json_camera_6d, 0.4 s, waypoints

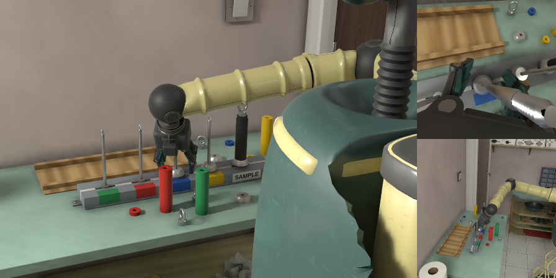R -79 56 1549, 4 58 81, 99 6 -10, 63. Base. Camera 709, 2 -92 -38
{"arm": {"position": [-0.079, 0.056, 1.549], "rotation": [0.106, -0.810, 0.577, 0.993, 0.060, -0.098], "gripper": 0.063}, "base": [0.000, 0.000, 0.000]}

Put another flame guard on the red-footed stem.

{"arm": {"position": [-0.073, -0.066, 1.488], "rotation": [0.212, -0.792, 0.573, 0.971, 0.106, -0.213], "gripper": 0.063}, "base": [0.000, 0.000, 0.001]}
